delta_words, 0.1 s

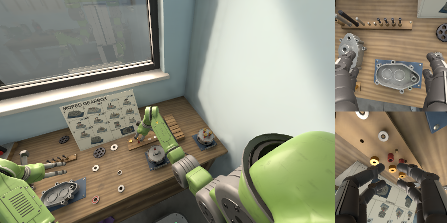R -181 711 470, -41 91 9, -22 0 -97, 22, tips 18 -19 147, 18 19 146, -18 19 147, -18 -19 146. L -553 609 196, -29 91 30, 89 15 43, 126, tips 18 74 147, 18 -74 147, -18 -74 147, -18 74 147. Base. Camera 774, 0 72 70, 100 0 0

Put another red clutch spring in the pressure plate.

R down 9 close 1t500500500i500500500m500499500r500501500 L right 0 B500500500
